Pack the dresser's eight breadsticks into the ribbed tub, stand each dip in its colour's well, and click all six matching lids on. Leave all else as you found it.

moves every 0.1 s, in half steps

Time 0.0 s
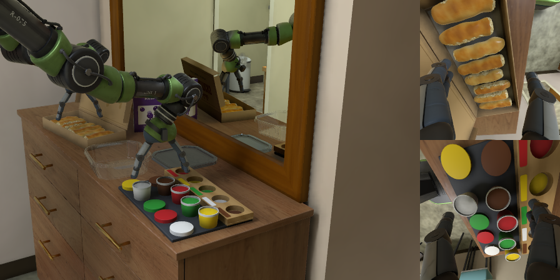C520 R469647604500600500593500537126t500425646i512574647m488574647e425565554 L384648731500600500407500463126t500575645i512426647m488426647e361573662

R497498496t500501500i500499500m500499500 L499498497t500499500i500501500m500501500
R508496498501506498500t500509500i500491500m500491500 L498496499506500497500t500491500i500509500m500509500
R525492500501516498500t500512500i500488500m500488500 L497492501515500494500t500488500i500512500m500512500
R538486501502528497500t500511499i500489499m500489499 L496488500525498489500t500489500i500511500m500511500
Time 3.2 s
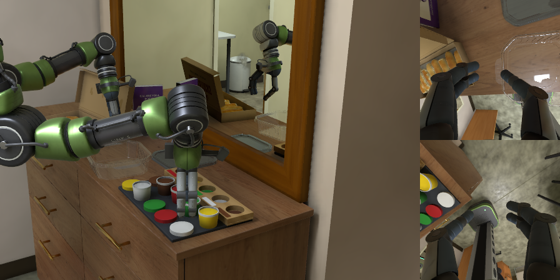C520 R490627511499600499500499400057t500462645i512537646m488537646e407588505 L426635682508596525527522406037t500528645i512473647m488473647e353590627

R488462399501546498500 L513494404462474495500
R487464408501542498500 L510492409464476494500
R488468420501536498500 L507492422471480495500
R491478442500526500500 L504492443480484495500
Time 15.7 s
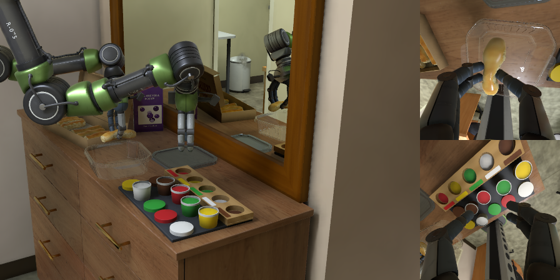C520 R487620589500600500502500400057t500462645i512537646m488537646e404589571 L431640662493599516541517411019t500517645i512482647m488481647e340587660

hold
hold
hold
hold
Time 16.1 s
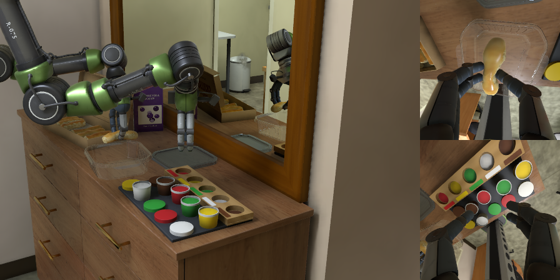C520 R487620589500600500502500400057t500462645i512537646m488537646e404589571 L432640660493599515541517410019t500517645i512482647m488481647e342586659

hold
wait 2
L496498503
hold
hold
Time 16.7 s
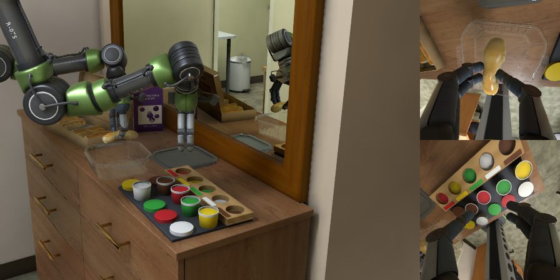C520 R487620589500600500502500400057t500462645i512537646m488537646e404589571 L432640660493599515541517410019t500517645i512482647m488481647e342586660

hold
hold
L494508503508500502500
L489518508515500506500
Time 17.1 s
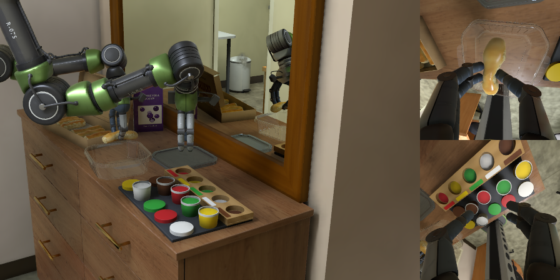C520 R487620589500600500502500400057t500462645i512537646m488537646e404589571 L432641661492598517541519411019t500517645i512482647m488481647e342586660

L482530511525500509500
L479540513530498512500
L476554519530498512500
L477566521526498510500
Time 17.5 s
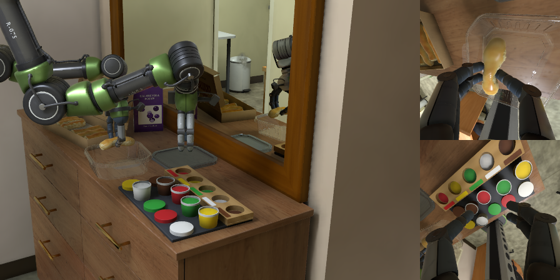C520 R487620589500600500502500400057t500462645i512537646m488537646e404589571 L428648663485594532540535415019t500517645i512482647m488481647e343586658

L480572523
L485574523
L489562519
L491548516
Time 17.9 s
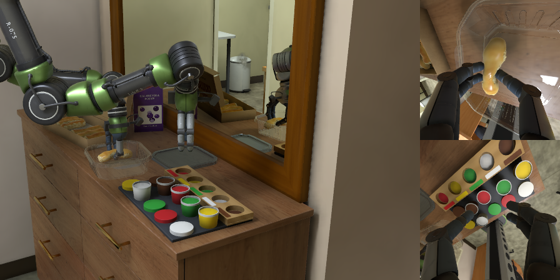C520 R487620589500600500502500400057t500462645i512537646m488537646e404589571 L426660667483591537539541417019t500517645i512482647m488481647e343586658

L493528508
hold
hold
hold
hold
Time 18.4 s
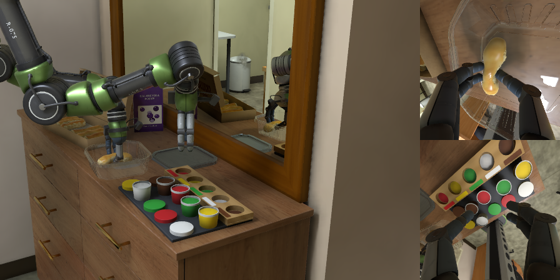C520 R487620589500600500502500400057t500462645i512537646m488537646e404589571 L426662667483592537539540417019t500517645i512482647m488481647e344586658

L497496501t500499500
L498492499t500503500i500498500m500498500
L498488499t500507500i500494500m500495500
L499480497t500508500i500493500m500494500
L497466498t500506500i500495500
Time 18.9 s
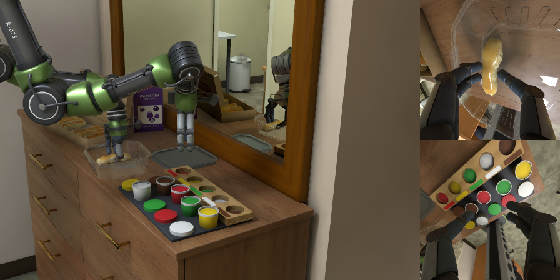C520 R487620589500600500502500400057t500462645i512537646m488537646e404589571 L426661667483592537539540417029t500523645i512477647m488477647e343586658

L495450502497500501500
L486432522490496497500
L472422546484492496500
L453424577479488493500
